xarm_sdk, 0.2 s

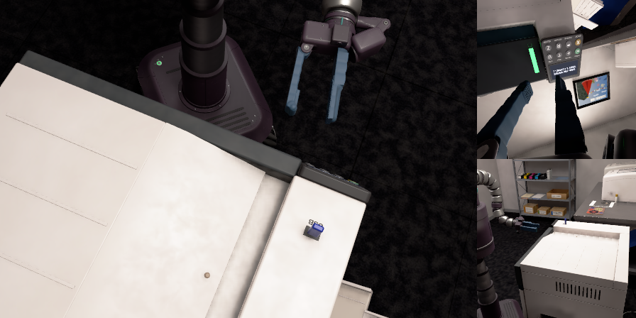R 531 59 962, 84 -52 -14, 53 85 4, 60. Camera 815 -293 1775, -30 18 -94, 38 92 6
arm.set_servo_cartesian([531.4, 58.8, 962.3, 165.6, 81.9, 133.5])
arm.set_gripper_position(437)

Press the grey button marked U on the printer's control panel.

arm.set_servo_cartesian([526.3, 64.2, 968.1, 164.9, 82.4, 132.5])
